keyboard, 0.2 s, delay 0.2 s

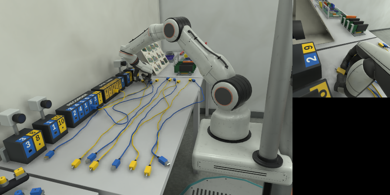R -64 423 1419, -17 93 33, 91 2 42, 7, tips 24 46 154, 25 88 157, 9 62 105, -14 57 94, -30 55 85. Base. Camera 429, -3 36 93, 100 8 0

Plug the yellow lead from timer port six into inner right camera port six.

> f2 q1 x1
